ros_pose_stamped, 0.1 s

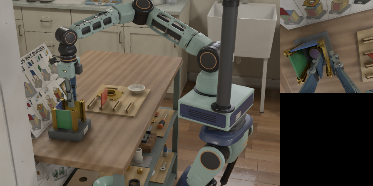R 488 358 122, 0 0 -100, 34 -94 0, 18. Base. Camera -626 1504 882, 51 -75 -42, -83 -56 -1
pose: {position: {x: 0.4885, y: 0.3581, z: 0.1221}, orientation: {x: 0.985, y: 0.174, z: -0.002, w: 0.002}}
gripper: {position: 0.0180}
base: {forward: 0.0000, left: 0.0000, turn_left: 0.000}

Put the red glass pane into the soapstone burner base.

pose: {position: {x: 0.4884, y: 0.3582, z: 0.1226}, orientation: {x: 0.985, y: 0.174, z: -0.002, w: 0.002}}
base: {forward: -0.0001, left: -0.0002, turn_left: 0.000}
